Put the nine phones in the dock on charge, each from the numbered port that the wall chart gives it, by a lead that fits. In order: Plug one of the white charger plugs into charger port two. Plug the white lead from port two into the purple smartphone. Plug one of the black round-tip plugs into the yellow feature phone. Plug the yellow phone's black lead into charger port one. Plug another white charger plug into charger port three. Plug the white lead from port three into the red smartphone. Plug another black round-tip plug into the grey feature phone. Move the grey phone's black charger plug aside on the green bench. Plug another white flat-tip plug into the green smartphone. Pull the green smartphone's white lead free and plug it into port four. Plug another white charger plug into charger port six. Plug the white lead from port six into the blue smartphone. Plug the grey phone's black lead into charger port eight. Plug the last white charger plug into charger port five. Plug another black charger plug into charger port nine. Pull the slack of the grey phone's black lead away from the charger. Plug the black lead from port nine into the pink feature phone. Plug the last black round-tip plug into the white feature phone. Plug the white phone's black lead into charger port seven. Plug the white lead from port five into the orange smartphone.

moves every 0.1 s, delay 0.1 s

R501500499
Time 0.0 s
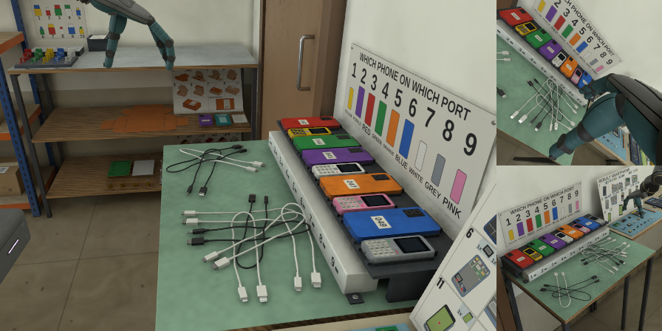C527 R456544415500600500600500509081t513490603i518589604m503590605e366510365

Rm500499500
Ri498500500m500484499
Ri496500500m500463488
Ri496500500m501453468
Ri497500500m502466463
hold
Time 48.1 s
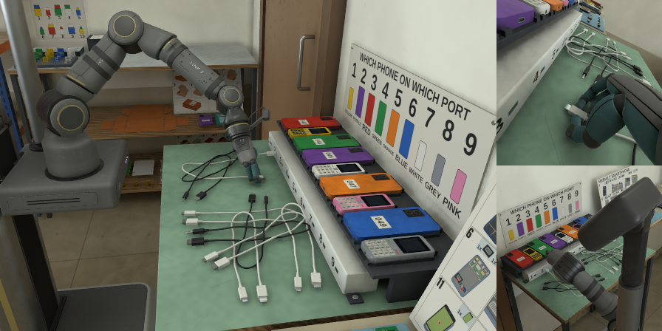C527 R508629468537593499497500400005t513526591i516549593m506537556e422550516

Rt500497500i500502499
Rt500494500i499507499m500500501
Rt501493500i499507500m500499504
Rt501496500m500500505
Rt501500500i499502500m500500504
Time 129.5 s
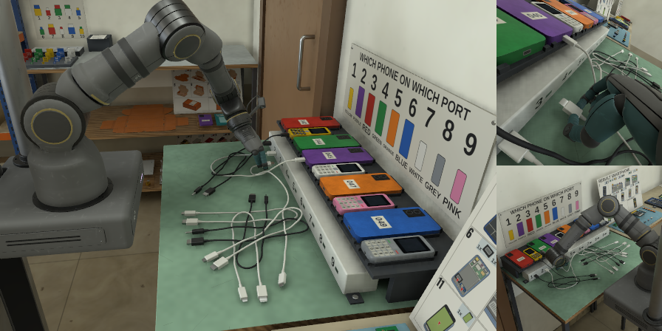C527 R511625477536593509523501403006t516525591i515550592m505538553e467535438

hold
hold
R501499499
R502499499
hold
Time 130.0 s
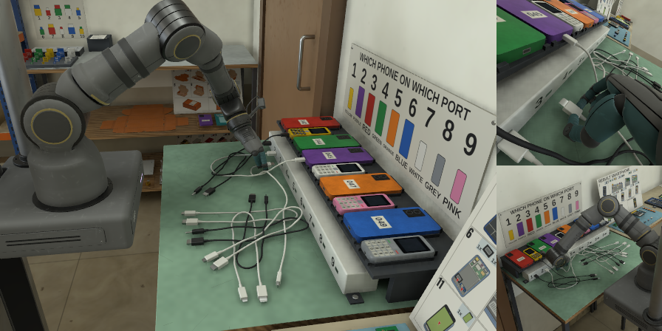C527 R511625477536593510523501403006t516525591i515550592m505538553e467535438

hold
hold
hold
R505499499500497501500
R510500499499494501500
R512500499499493502500
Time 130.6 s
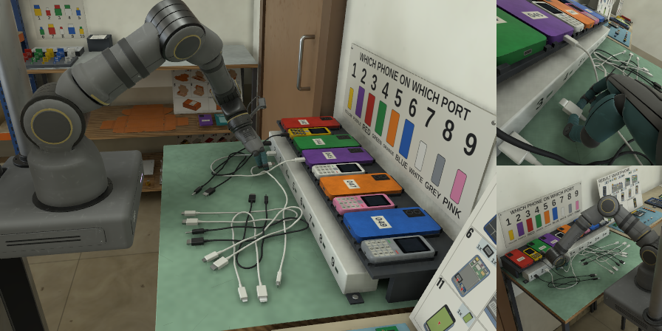C527 R512625477536593510524501403006t516525591i515550592m505538553e467535437

R511500499499494501500
R509500500499496501500
R507500500
R506500500
R506499500t499507497i501493496
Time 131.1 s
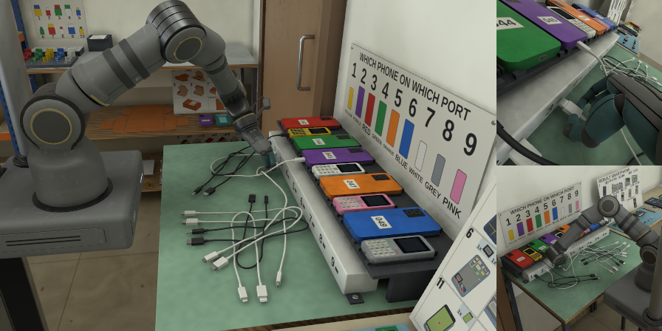C527 R516625477534594511531500405006t516525591i515550592m505538553e468536437

hold
Ri502492495
R502500500t501509496i502491494
Rt501510496i502489494
Rt501512495i502488493
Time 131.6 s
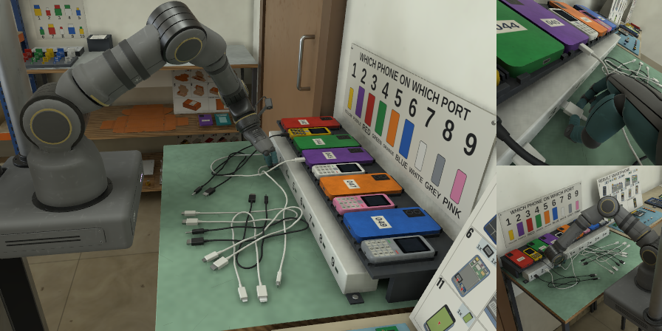C527 R517625477534594511531500405006t514526590i515550592m505538553e468536437

Rt502513494i503487492
Rt503520489i504481487
R502500501t504523486i505479483
R503500502t504524485i506478482
R505500502
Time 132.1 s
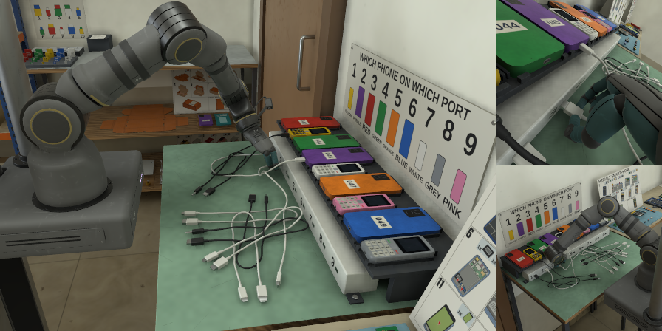C527 R517625477534594511531500405006t514526591i515550592m505538553e468537437

R506500503
R508500504
R509500504
R509500503
R509500503
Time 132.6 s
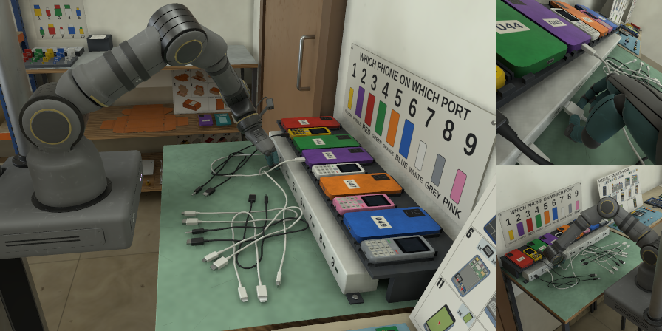C527 R518625478534594510530500405006t514526591i515550592m505538553e468538438

R510499503
hold
hold
R506500502i505478484
hold
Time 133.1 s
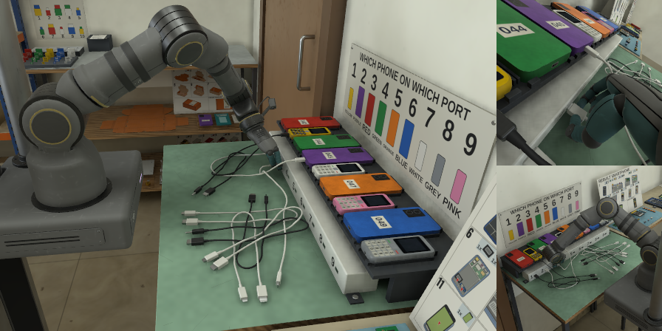C527 R519625478534594510530500405005t513527591i515550592m505538553e469538438

hold
R503500500t504520487i505480486
R501499499t503515492i503485491
Rt501505498i501494498
Rt500499500i500501500
R501500499t500499500
Rt500498500i500502500
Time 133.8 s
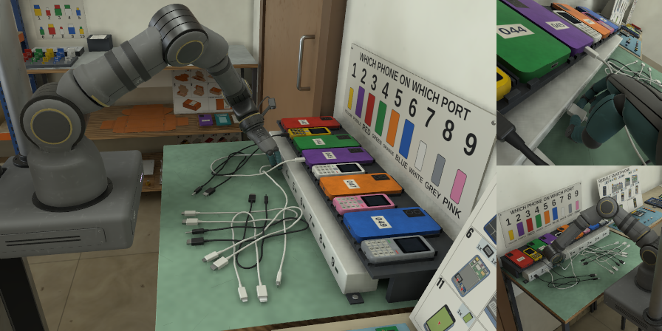C527 R519625478534593511531500405007t513525591i515551592m505538553e468537438

Rt500497500i500502500
Rt500494500i499506499m500500501
Rm500499505
Rt501499500m500500505
Ri500501500m500500505
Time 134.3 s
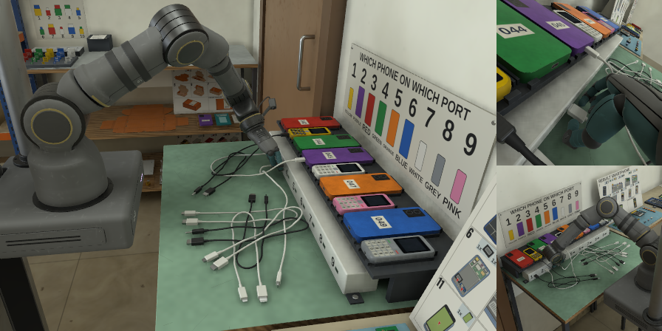C527 R519625478534594511531500405015t513520591i514557591m505537557e468537438

Rm500500505
R497499499500502500500m500499504
R494500499501504499500
R490500498501506499500
R488501498500508499500t501503500i500497500m500500501
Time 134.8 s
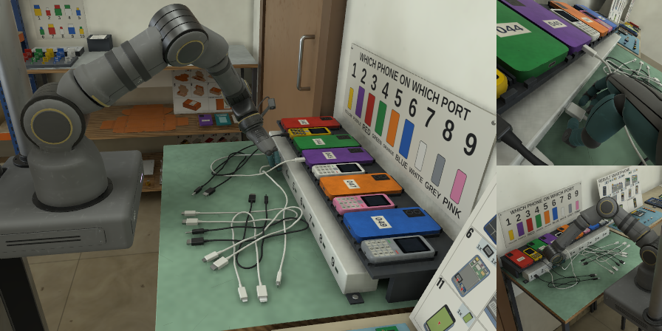C527 R518625478535593510527500404014t514521591i514557591m505537562e468537438

R489501498500508499500t501505500i501495500
R490501498500507499500
Ri500495500
R496500499i500495500
R498500499500501500500t500502499i500495500
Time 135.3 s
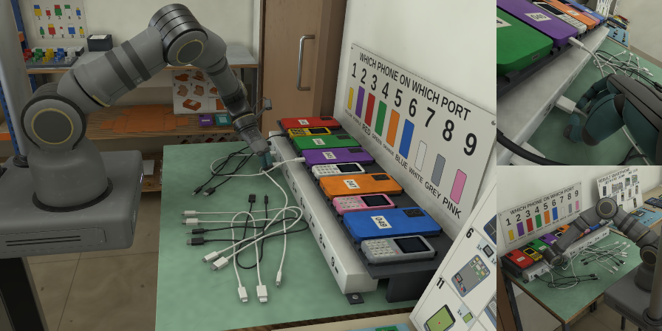C527 R514625477537593507519500402005t515526591i515551592m505537562e468537439

R499499499500501500500t500502500i501495500
R501499499t500503500i501495500
R503498500t500503500i501495500
R505499501t500504500i500496500
R506499502t500504500i500499500
